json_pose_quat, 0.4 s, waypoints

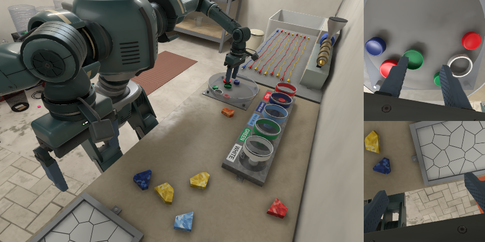R 305 -373 256, 0 0 -100, 1 -100 0, 110. L 296 448 75, 0 0 -100, -21 -98 0, 46. Base. Camera 571 -520 585, -37 68 -64, 85 53 7
{"right": {"position": [0.305, -0.373, 0.256], "rotation": [0.000, -1.000, -0.005, 0.000], "gripper": 0.110}, "left": {"position": [0.296, 0.448, 0.075], "rotation": [0.002, 0.994, -0.106, -0.002], "gripper": 0.046}, "base": [0.000, 0.000, 0.000]}

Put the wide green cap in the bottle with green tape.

{"left": {"position": [0.285, 0.470, 0.055], "rotation": [0.002, 0.990, -0.141, -0.002]}}
